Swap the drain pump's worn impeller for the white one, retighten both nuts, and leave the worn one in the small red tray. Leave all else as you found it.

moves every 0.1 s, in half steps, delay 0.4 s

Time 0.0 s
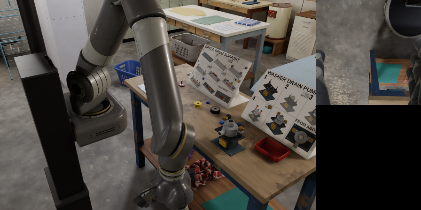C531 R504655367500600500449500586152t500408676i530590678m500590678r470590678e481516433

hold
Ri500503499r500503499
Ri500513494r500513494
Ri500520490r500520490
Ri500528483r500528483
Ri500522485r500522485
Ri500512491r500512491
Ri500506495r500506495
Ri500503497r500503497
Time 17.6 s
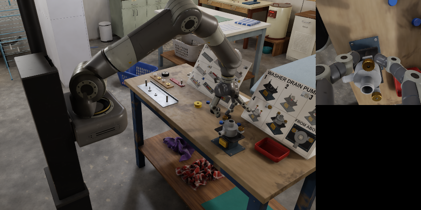C531 R575675530500600500596500529026t500472676i530625657m500521677r470622659e517545477

R533502507
R525502493
R511500477
R509500465
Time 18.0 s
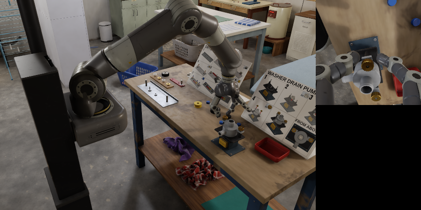C531 R576674530500600500596500529030t500472676i530625657m500526678r470622659e518546477

R513502461t500503499
R521504463t500506499
R519502468t500509498
R477500477t500511498e489478476
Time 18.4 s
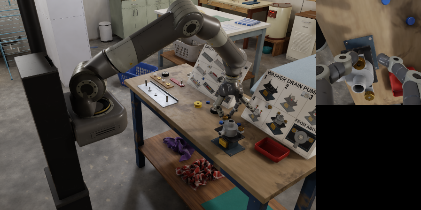C531 R579674530499600500596501528034t500468677i530625657m500526678r470622659e519548476

R436500481t500511498e477460477
R446498496t500504499
R482498516t500499500
R494502529t500497501m500495499
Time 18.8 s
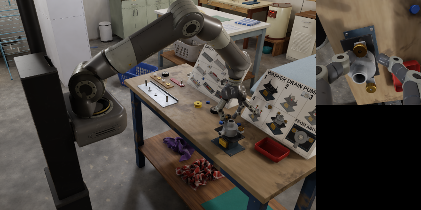C531 R581675522500600500596500528034t500468677i530625657m500526678r470622659e518546472

R489500535m500492498
R479500535m500490498
R483500534t500499500m500487497
R526502528m500486497
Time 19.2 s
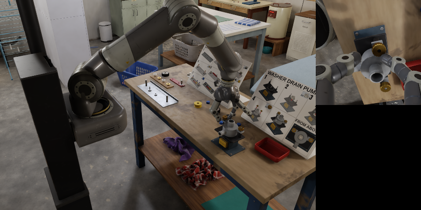C531 R573675522501600500596499528035t500474675i530624657m500532679r470622659e516542472

R566500521m500489497
R555502500m500501500
R521502479m500504501
R507498465
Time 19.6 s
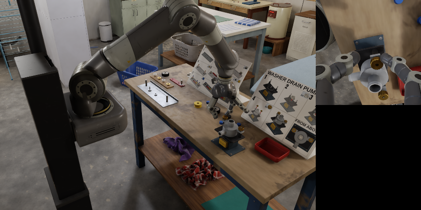C531 R571674529500600500596500529030t500472676i530624657m500526678r470622659e516544477

R512502459m500503501
R524504461t500505499
R518502470t500509498
R477500477t500511498e489478478
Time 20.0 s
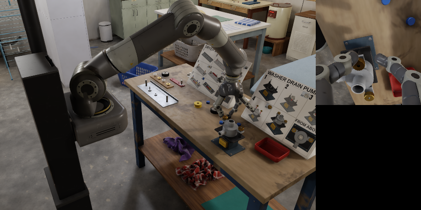C531 R579674530499600500596501528032t500468677i530624657m500524677r470622659e519548476

R436498483t500511498e475458478
R446496498t500504499e481470493
R480498515t500499500
R494502529
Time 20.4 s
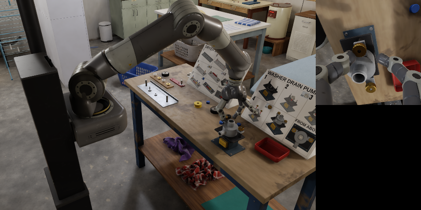C531 R581675522500600500596500528034t500468677i530625657m500526678r470622659e518546472

R489502535t500497500m500492498
R479500535m500490498
R483500532m500488497
R527502526m500486497
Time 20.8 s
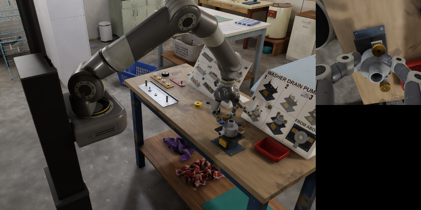C531 R573675522501600500596499528035t500474675i530624657m500532679r470622659e516542472

R566502521m500490497
R554502502m500499500
R519500478m500504501
R507498465t500502500
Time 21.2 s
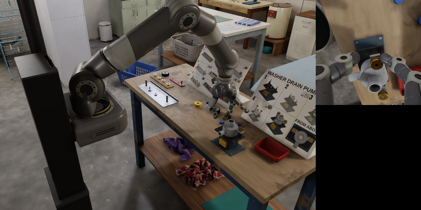C531 R571675529500600500596500529031t500472675i530624657m500526678r470622659e516544476

R513500461t500504500m500504501
R523502463
R518502470t500510499
R477500477t500512498
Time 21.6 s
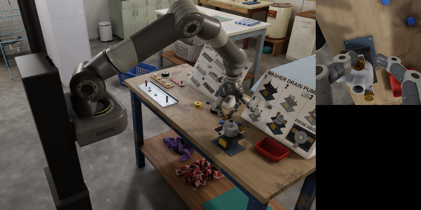C531 R579674530499600500596501528032t500468676i530624657m500523677r470623659e519548476

R436498481t500511497e477458479
R444498498t500504499e483470490
R480498515t500499500
R494502529t500497501m500494499
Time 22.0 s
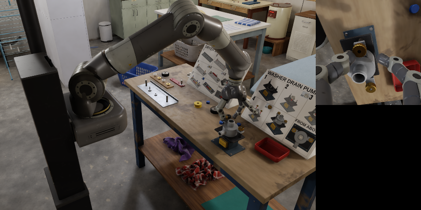C531 R581675522500600500596500528034t500468677i530624657m500526678r470623659e518546472

R489502535m500492498
R479500535m500490498
R483502532m500488497
R527502526t500499500m500486497
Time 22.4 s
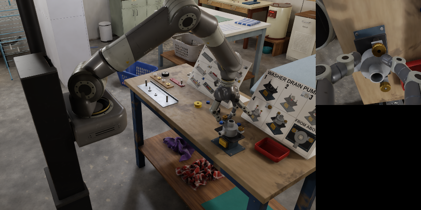C531 R573674522501600500596499528035t500474675i530624657m500532679r470623659e516542472

R566500521m500490498
R555502500m500499500
R519502478m500504501
R507498465m500505501
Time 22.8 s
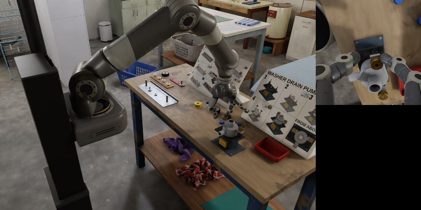C531 R571675529500600500596500529030t500473676i530624657m500526678r470623659e517544476

R514500460t500503499m500504501
R523502463t500506499
R522500471t500509498
R497498481t500512497
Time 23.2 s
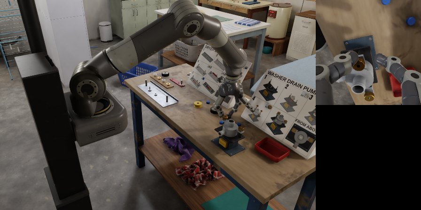C531 R579674530499600500596501528032t500468677i530624657m500523677r470623659e519548476

R469498492500502498500t500511497e488480486
R469498508500516500500t500508498
R483500518500534500500t500500501
R496502518500552500500t500497501
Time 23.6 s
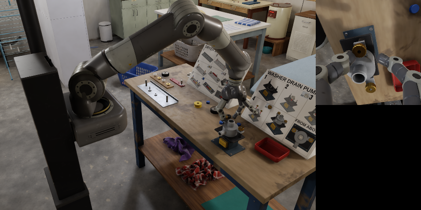C531 R582675522500600500596500528035t500467677i530624657m500526678r470623659e519547472

R496504514500566500500t500496501
R497500506500574500500t500497501
R498500502500570500500t500498500
R500500500500542500500t500499500
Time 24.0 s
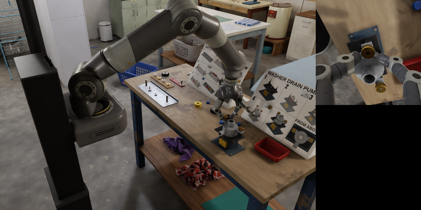C531 R577675524500600500599500511028t500475675i530624657m500526678r470623659e517544475

R500500500500514500500
hold
hold
R500500500500498500500t500504500m500496500r500502498
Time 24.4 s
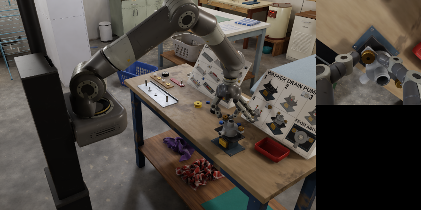C531 R576675525500600500592500460031t500472676i530624657m500526678r470623659e515543480

Rt500505500m500495500
R500500498500498500500t500505500m500495500
R500500498500490500500t500505500m500495500
R500500500500452500500t500503499i500499500m500495498r500502498e509506481
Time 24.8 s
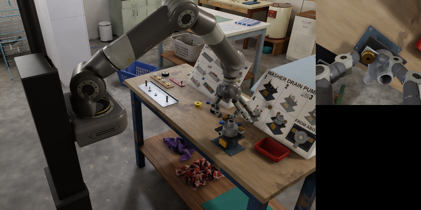C531 R576675525500600500591500458031t500472676i530624657m500526678r470623659e515543480

R500500500500414500500t500510496i500496503m500484494r500499501
R500500500500398500500t500516493i500493506m500474488r500496504
R500500500500396500500t500518493i500492506m500473488r500493506
R500500500500396500500t500518493i500492506m500472488r500491507
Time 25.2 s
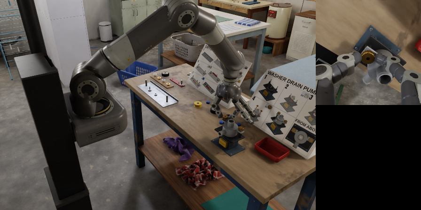C531 R576675525500600500594500466022t500476676i530624657m500521678r470622660e515543478

R500500500500394500500i500492506r500492506e512516471
R500500500500396500500i500492505r500494504
R500498500500404500500i500492505
R500498500498440500500i500492505r500496502
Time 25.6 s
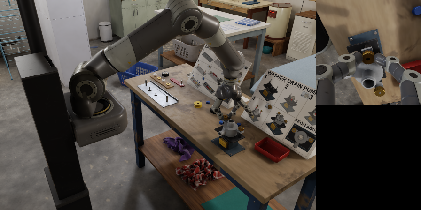C531 R576675525500600500591500541019t500478675i530616663m500519677r470616664e518546472

R500498500i500492505r500495503
R500496500500498500500i500492505r500494504
Ri500492504r500494503
R500496500
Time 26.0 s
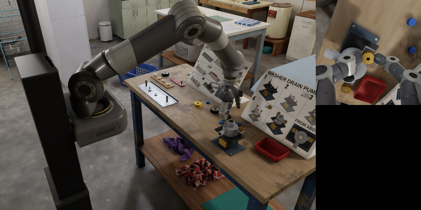C531 R576675525500600500539500592018t500478675i530607670m500519677r470609669e520548468

hold
Ri500498501r500497501
Rr500496502
R498498500r500495502
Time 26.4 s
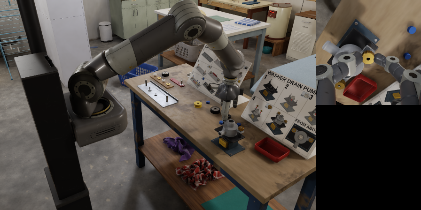C531 R576674525500600500536500593018t500478675i530598675m500519678r470601674e519548468

R498482500
R500462500500504500500
R507450505500526500500e488480500
R512450514500550502500e490484511
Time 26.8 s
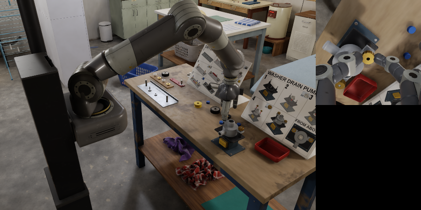C531 R576674525500600500536500593018t500478675i530595676m500519678r470598675e519548468

R523478523500566502500e500502528
R530512532500576500500e512524542
R533544537500582500500
R535562537500582500500
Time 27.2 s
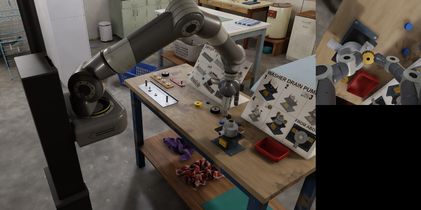C531 R577666526500600500549500587018t500478675i530595676m500519678r470595676e517543468

R535578535500578500500
R532586533500574498500
R526586528500566498500
R521582521500556498500
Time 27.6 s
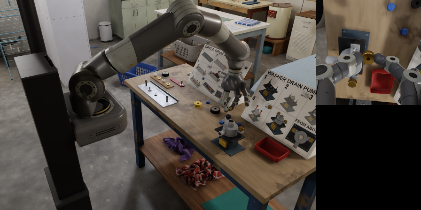C531 R584670533499600500589501545018t500478675i530595676m500519678r470595676e521552479

R516574514501544496500
R511566510501534496500e510552514
R505554505502522498500
R502544500502514498500
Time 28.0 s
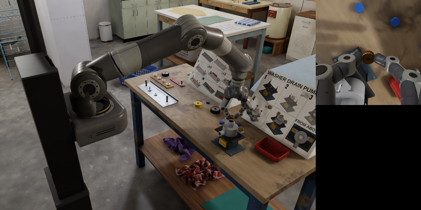C531 R590688540499600500600501493018t500478675i530595676m500519678r470595676e525569490

R500530500
R500520502
R500510500
R500504498
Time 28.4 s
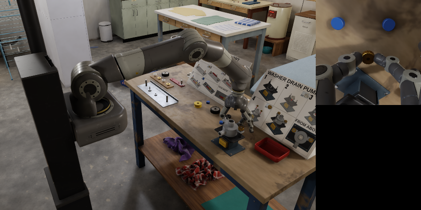C531 R592702542499600500595501470018t500478675i530595676m500519678r470595676e527579493

hold
hold
Rt500513495m500479491
R500500500500498500500t500504499m500492498
